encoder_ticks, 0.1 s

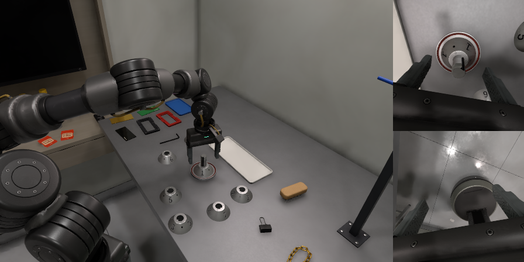R joints 130 -16 -127 76 -49 48 -172, 523 68 184, 0 0 -100, 0 -100 0, 110. L joints 112 16 114 79 64 26 -56, 484 612 75, 0 0 -100, -76 -65 0, 88. Torso joints 608. Camera 745 -49 674, -33 76 -56, 92 40 0
3523,1863,599,2916,1496,2590,88,110,3317,2231,3341,2952,2778,2340,1409,88,608

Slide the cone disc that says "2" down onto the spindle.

3522,1863,599,2915,1496,2591,88,110,3318,2230,3342,2950,2778,2343,1411,88,608
